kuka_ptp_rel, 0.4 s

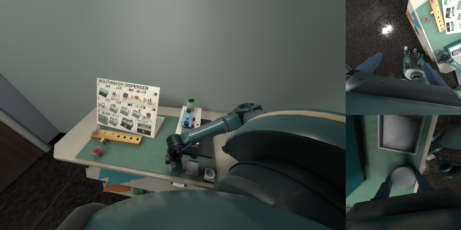R joints 46 54 -88 120 -129 75 6, 305 -205 26, 0 0 -100, -90 43 0, 61. L joints -16 146 43 76 142 -110 26, 392 278 620, 0 0 -100, 0 -100 0, 110. Torso joints 484. Base. Head -35 42. Camera 98 -48 619, 61 -43 -67, -57 -82 0

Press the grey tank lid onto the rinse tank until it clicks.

R: PTP_REL {A1 3.19, A2 2.72, A3 2.53, A4 4.72, A5 4.49, A6 3.91, A7 -0.32}
R: GRIP(50.8)
